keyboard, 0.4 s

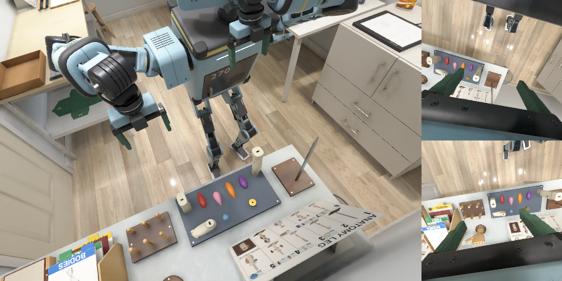R -228 479 363, 0 100 0, 88 0 47, 110. L 76 442 623, 0 100 0, 88 0 47, 110. Base. Camera 907, -9 82 57, 99 11 0

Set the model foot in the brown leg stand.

B 27 -29 -4.7
